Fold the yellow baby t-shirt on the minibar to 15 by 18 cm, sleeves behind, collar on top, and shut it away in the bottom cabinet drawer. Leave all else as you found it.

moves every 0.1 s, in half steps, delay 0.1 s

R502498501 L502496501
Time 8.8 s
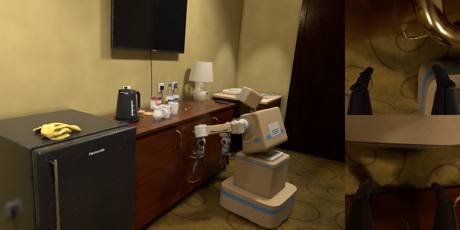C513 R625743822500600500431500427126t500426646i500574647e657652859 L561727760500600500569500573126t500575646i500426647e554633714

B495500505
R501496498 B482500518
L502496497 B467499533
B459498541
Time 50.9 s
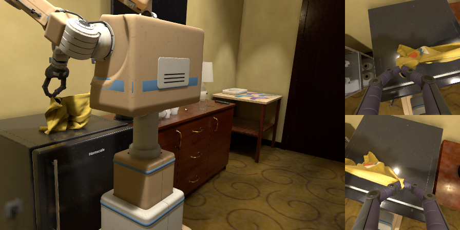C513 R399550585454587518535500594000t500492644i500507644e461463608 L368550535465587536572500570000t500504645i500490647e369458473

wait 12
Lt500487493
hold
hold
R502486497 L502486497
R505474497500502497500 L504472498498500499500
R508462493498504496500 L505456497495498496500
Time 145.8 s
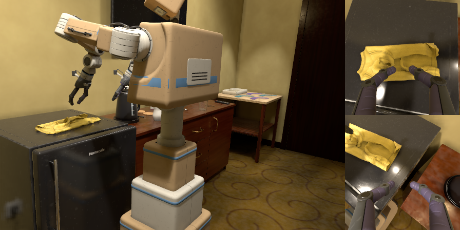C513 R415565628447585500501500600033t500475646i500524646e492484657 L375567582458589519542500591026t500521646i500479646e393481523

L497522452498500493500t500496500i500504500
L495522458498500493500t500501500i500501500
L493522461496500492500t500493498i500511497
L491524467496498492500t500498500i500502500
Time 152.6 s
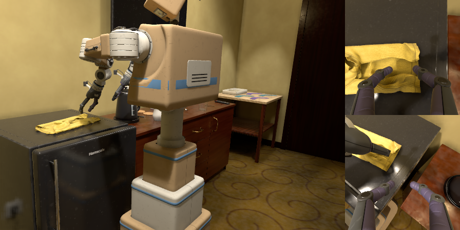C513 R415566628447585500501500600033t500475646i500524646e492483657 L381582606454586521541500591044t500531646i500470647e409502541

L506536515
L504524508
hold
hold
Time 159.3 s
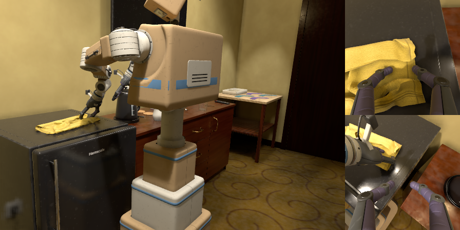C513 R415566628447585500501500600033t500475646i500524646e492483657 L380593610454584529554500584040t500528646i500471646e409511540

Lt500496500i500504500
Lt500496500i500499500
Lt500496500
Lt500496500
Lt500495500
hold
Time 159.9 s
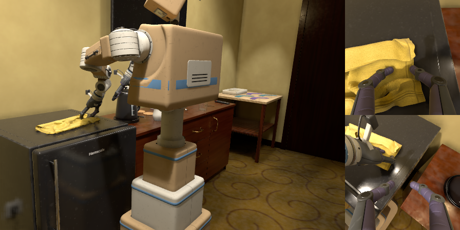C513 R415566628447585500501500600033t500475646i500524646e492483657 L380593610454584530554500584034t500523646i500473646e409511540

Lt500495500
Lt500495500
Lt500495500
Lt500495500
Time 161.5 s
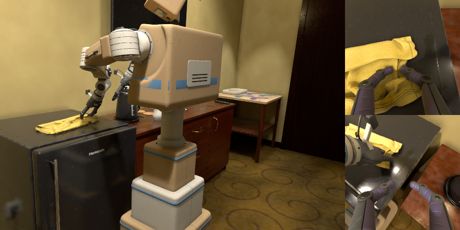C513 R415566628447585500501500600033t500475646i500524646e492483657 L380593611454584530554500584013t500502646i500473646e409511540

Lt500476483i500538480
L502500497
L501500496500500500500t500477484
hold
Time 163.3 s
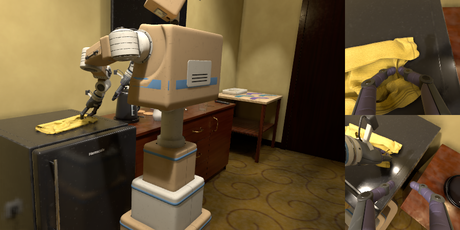C513 R415565628447585500501500600033t500475646i500524646e492483657 L380594610453584529554501584001t500498643i500480644e409511540

L501502496
L501496496
L499492494501500498500
L499486494505500497500
L499476489509500495500t500481488i500530486
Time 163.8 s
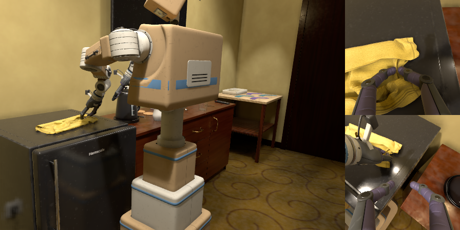C513 R415566628447585500501500600033t500475646i500524646e492483657 L380593610454584529554500584001t500498643i500480644e409511540

L498466486511500493500t500487493i500521492
L495462483509500492500t500489494i500517494
L494464485509500492500t500490495i500516495
L492466484509500492500
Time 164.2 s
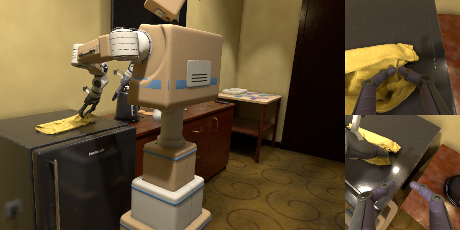C513 R415565628447585500501500600033t500475646i500524646e492483657 L379588608458584535554492584002t500498644i500480645e401507534

L493468479510500490500
L492468478510502490500t500489494
L490468477510502490500t500488493i500519493
L490470474510500490500t500489494i500517494
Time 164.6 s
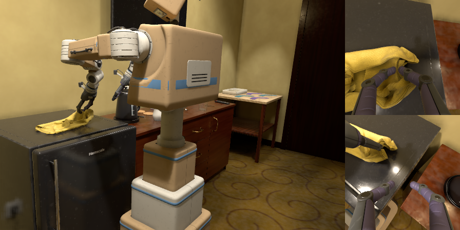C513 R415566628447585500501500600033t500475646i500524646e492483657 L377581605463583541553483583002t500498644i500480645e393504525

L490474474510500490500
L488476473510502490500
L490480471512502492500
L488482470512502492500
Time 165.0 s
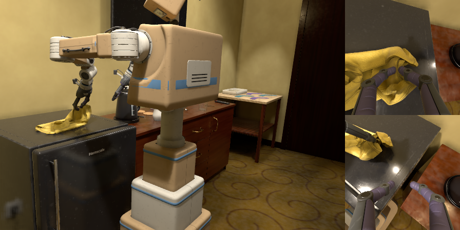C513 R415566628447585500501500600033t500475646i500524646e492483657 L375576600469582548552473581002t500498644i500480645e387502515

L488484470510502490500
L486484469510502490500
L488486467510500490500
L486488466511500493500
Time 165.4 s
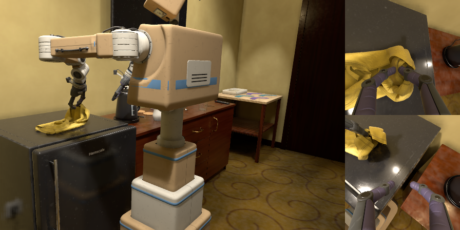C513 R415565628447585500501500600033t500475646i500524646e492483657 L372572594475580554551463578002t500498644i500480645e383502503

L486490466511502493500
L490492471508502493500
L493496479507502495500
L497496488
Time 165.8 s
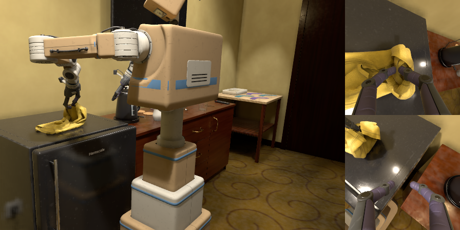C513 R415565627447585500501500600033t500475646i500524646e492483657 L369571587479577560549455575002t500499644i500480645e381503492

L501496496501500498500
hold
hold
hold
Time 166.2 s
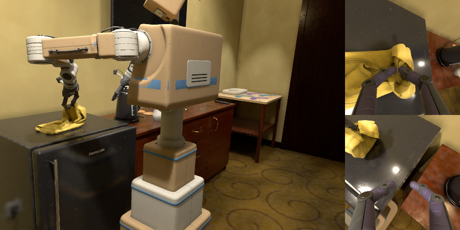C513 R415565627447585500501500600033t500475646i500524646e492483657 L369571586481576561549453574002t500499645i500480645e380504489

hold
L503498500
L503498502
hold
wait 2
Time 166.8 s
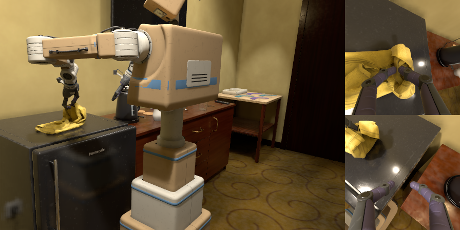C513 R415565627447585500501500600033t500475646i500524646e492483657 L369571587481577561549453574002t500499645i500480645e380504490

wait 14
L501498493501500498500
L497498485505500497500
L493498477508502493500
L491502470509502492500
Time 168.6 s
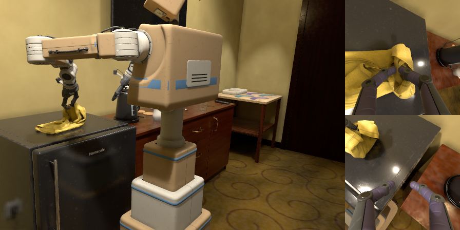C513 R415566628447585500501500600033t500475646i500524646e492483657 L368571585481576563548452573002t500499645i500480645e380504487

L491504470511502493500
L490504471511502493500
L490506471511502493500e506506464
L490506474509502492500
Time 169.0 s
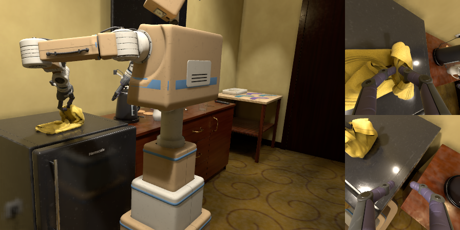C513 R415565627447585500501500600033t500475646i500524646e492483657 L366572579486572568546444569002t500499645i500480645e381507478

L491508475509502492500
L491512475508502493500
L491512475507504495500
L493514477507504495500
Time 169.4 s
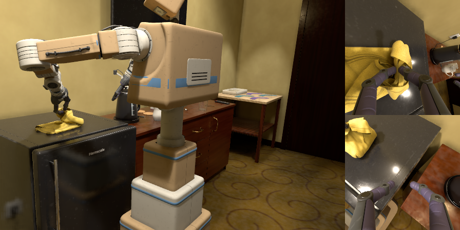C513 R415566627447585500501500600033t500475646i500524646e492483657 L363574574491568572544437564002t500499645i500480645e382508471

L492518478508502493500
L492520481506502492500
L494518485504502495500
L499514489502502497500
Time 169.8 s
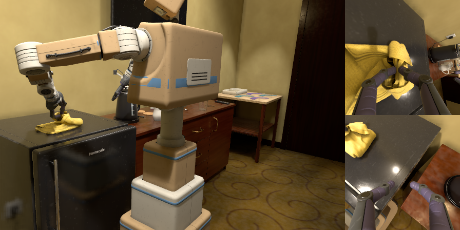C513 R415565627447585501501500600033t500475646i500524646e492483657 L361578570496565576542432560002t500499645i500480645e383511468

L502504494
hold
L503496500
hold
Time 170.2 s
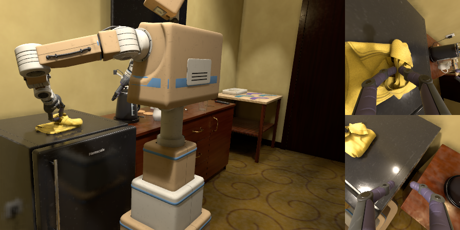C513 R415565627447585501501500600033t500475646i500524646e492483657 L361581568498564577542431559002t500499645i500480645e384512467

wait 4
L503496502
hold
hold
hold
L502498497
L501500493499500502500
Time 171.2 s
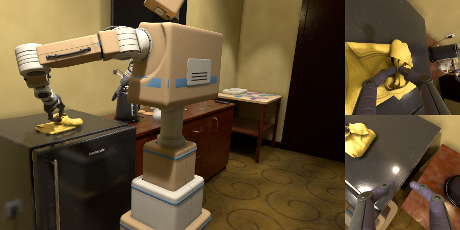C513 R415565627447585501501500600033t500475646i500524646e492483657 L361580568498564577542431559002t500499645i500480645e384512467

L499502492496500502500
L499502489495500503500
L497502488495500503500
L497502488495500503500
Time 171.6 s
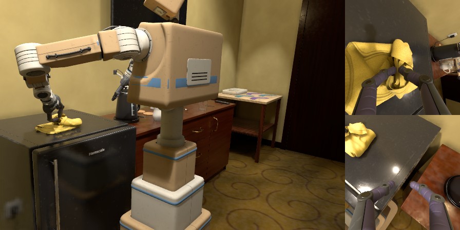C513 R415565627447585501501500600033t500475646i500524646e492483657 L360581566497566575543433561002t500499645i500480645e384511467

L497502490495500503500
L498502493496500502500
hold
hold
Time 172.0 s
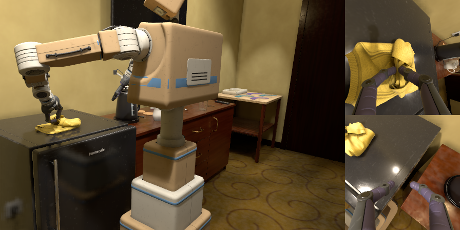C513 R415565627447585501501500600033t500475646i500524646e492483657 L359583564496568573544436563002t500499645i500480645e384511466

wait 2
Lt500492495i500515495
Lt500504499i500508498
Lt500518501i500501501
Lt500521502i500497502
Lt500519501
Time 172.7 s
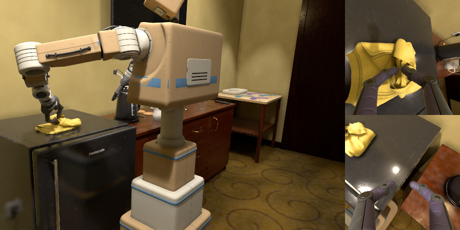C513 R415565627447585501501500600033t500475646i500524646e492483657 L359583564496569573544436563010t500510645i500483645e384511466

Lt500509500
Lt500502500i500499500
hold
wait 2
L499494489496500502500
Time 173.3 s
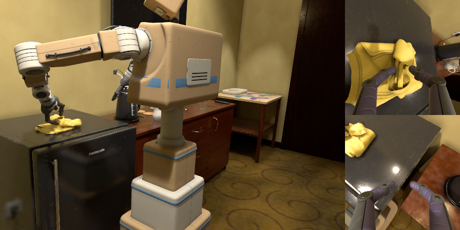C513 R415565627447585501501500600033t500475646i500524646e492483657 L359583564496569573544436563026t500522646i500479646e384511466

L493490477492500504500
L491486467488500506500
L491482467484500508500
L501476480481498508500
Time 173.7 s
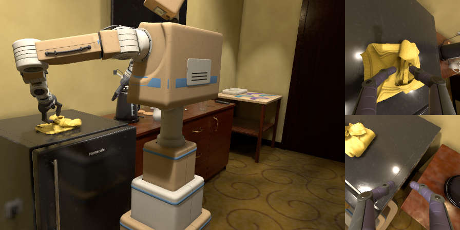C513 R415565627447585501501500600033t500475646i500524646e492483657 L357581559493573568546442567026t500522646i500479646e384508464

L509472495478496508500
L516468505476496511500
L518464509476496511500
L521464512476496511500
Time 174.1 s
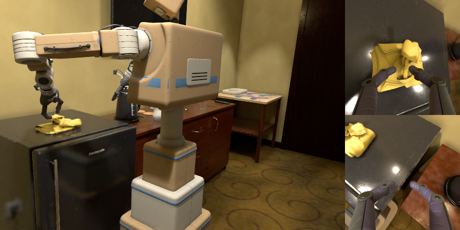C513 R415565627447585501501500600033t500475646i500524646e492483657 L358576557486582555548456576026t500522646i500479646e382502466

L520464513476494511500
L520466516477494513500
L523472519477494513500
L525474523478492515500
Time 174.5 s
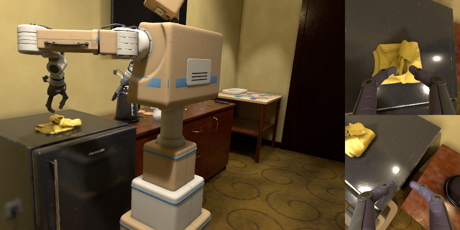C513 R415566627447585501501500600033t500475646i500524646e492483657 L362570560477588541548473584026t500522646i500479646e380496477

L527478524479492514500
L530482526479492514500e513460600
L529484528480490515500e522454604
L526484526484492513500e524466588
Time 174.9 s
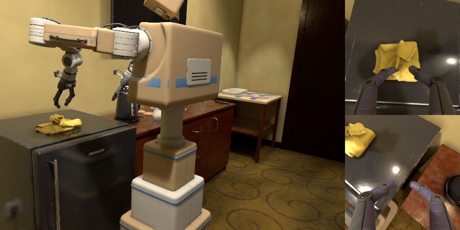C513 R415565627447585501501500600033t500475646i500524646e492483657 L366566565466590526544491589026t500522646i500479646e381489494

L522490517487494510500e523476567
L512494507
hold
hold
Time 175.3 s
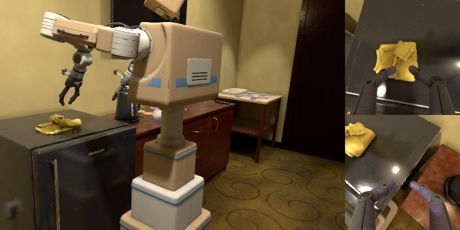C513 R415566628447585500501500600033t500475646i500524646e492483657 L370564568460590518541500591026t500522646i500479646e385483508

hold
hold
L502498497
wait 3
L504498501501494498500t500512500i500488500
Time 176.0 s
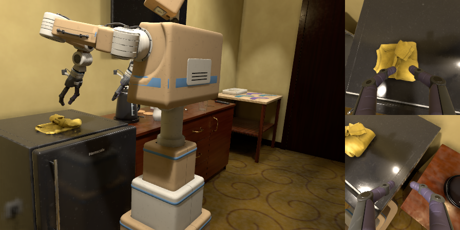C513 R415566628447585500501500600033t500475646i500524646e492483657 L369564568460590518541500591026t500522646i500479646e385483508

L505498504502486497500e508494516
L507498508505476494500e513486526
L507496511506470492500e515486530
L507498513506468492500e516488531
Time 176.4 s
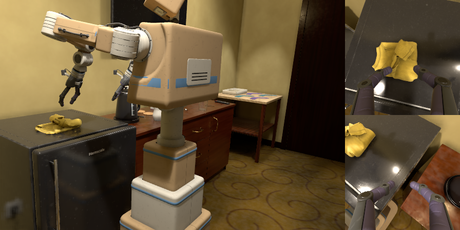C513 R415566628447585500501500600033t500475646i500524646e492483657 L370565569461591516532497595048t500533646i500468647e386481511

L506498512507466491500e516488528
L506500512507466491500e516492528
L506500512507466491500e514498527
L506500512506468492500
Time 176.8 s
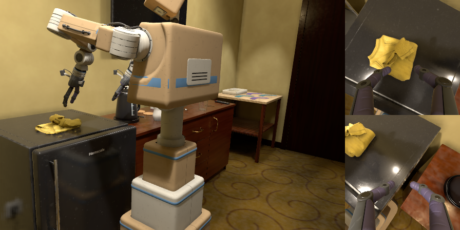C513 R415565628447585500501500600033t500475646i500524646e492483657 L371565572464593511508491599050t500534646i500467647e390478516

L505500509506468492500e513504523
L505502509507466491500e512500520
L503502510507466491500e512502520
L503504510507468491500e513504523
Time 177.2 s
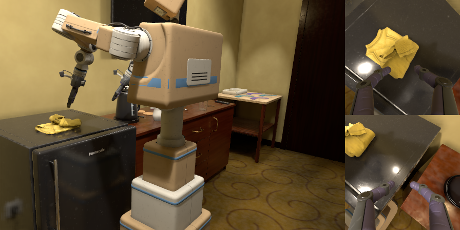C513 R415566628447585500501500600033t500475646i500524646e492483657 L372566574468594507482487598050t500534646i500467647e392478521

L503504510507468491500e513506523
L501504508506468492500e512506520
L501506508506466492500
L501506508507466491500
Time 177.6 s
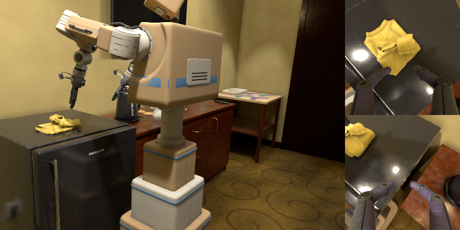C513 R415566628447585500501500600033t500475646i500524646e492483657 L372567577473596504458484590050t500534646i500467647e394479524

L502506507507468491500
L501508506507468491500
L501508508507466491500
L499510507507466491500
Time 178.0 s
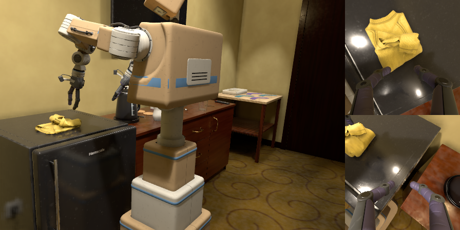C513 R415566628447585500501500600033t500475646i500524646e492483657 L372569579479598503437484576050t500534646i500467647e395482527

L499510507506468492500
L499510507506468492500
L499510504506468492500
L499512504506470492500
